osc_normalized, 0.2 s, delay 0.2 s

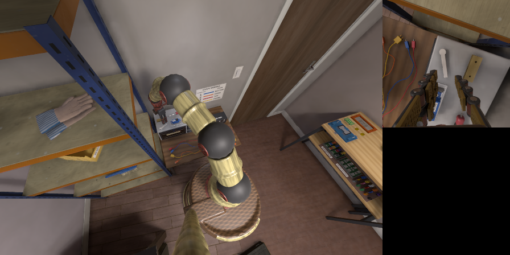R 662 222 92, 0 0 -100, 93 36 0, 34. Base. Camera 44 175 1002, 46 -15 -88, -30 -95 0

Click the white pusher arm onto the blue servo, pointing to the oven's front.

[-0.020, 0.039, -0.100, 0.002, 0.000, 0.005, 0.49, 0.000, 0.000, 0.000]
